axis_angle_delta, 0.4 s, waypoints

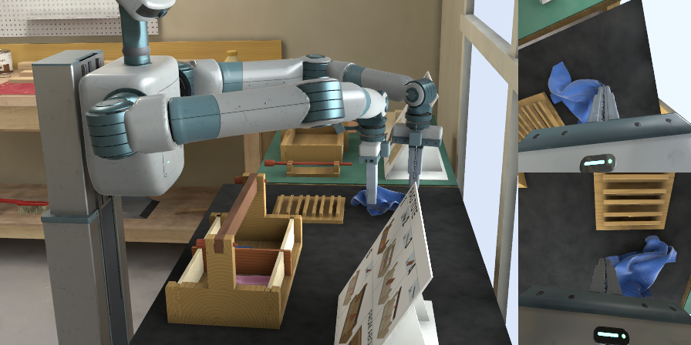R 608 182 887, 1 3 -100, 16 99 3, 2. L 723 304 888, -3 0 -100, 98 -19 -3, 2. Base. Camera 597 -1639 1559, -15 94 -31, 99 15 -3

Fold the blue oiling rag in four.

right position: -0.4 0.8 12.1; rotation: -0.03 0.01 1.00 26.5; gripper: 0.0
left position: -0.1 3.6 12.1; rotation: -0.04 -0.07 -1.00 7.4; gripper: 0.0
base: 0.0 0.0 0.0
